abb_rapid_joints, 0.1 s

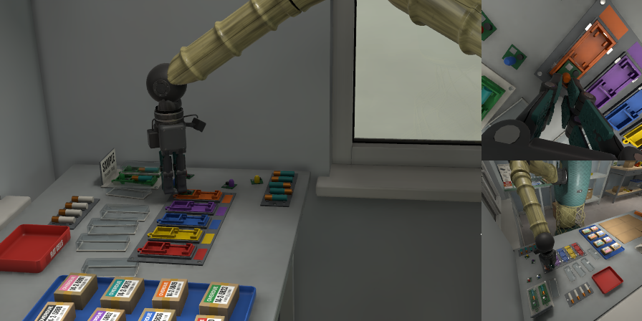R joints 118 36 24 74 -47 -55 -26, 873 -469 42, 0 1 -100, -59 81 0, 12. Torso joints 509. Base. Camera 188 883 655, 34 -87 -35, -94 -35 -4
MoveAbsJ [117.6,36.0,23.7,73.6,-47.0,-55.4,-26.0], vmax, fine, tool0;
g_MoveTo 11.9;
Set_torso [509.2];
Set_base [0.0,0.0,0.0];

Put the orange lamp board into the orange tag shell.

MoveAbsJ [117.3,36.0,23.6,73.6,-47.0,-55.0,-26.0], vmax, fine, tool0;
g_MoveTo 0.0;
